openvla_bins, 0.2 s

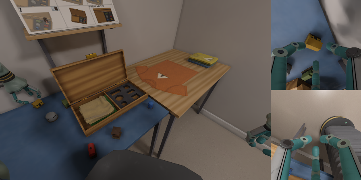R 409 179 353, 0 76 65, -70 46 -54, 23, tips 0 -20 147, 17 9 146, -17 9 146. L -619 43 647, 5 66 75, -66 -54 52, 56, tips 0 36 147, 31 -18 147, -31 -18 147. Base. Head 15 40. Camera 526, 0 -76 -64

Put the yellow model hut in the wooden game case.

128 128 128 128 128 128 41 128 128 128 128 128 128 128 128 128 128 134 131 128 128 128 100 128 128 128 128 128 128 128 128 128 128 128 128 128 128
